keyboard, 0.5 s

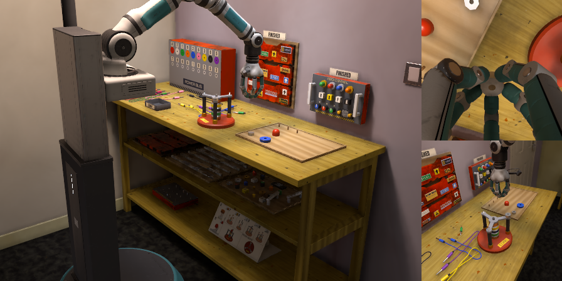R 192 528 2053, -1 100 0, -22 0 98, 22, tips 0 -18 145, 18 -5 147, 11 16 146, -12 16 146, -18 -6 147. Base. Camera 704, 0 35 94, 100 -1 0

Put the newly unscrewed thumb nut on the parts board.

> d55 f94 s36 e57 x15
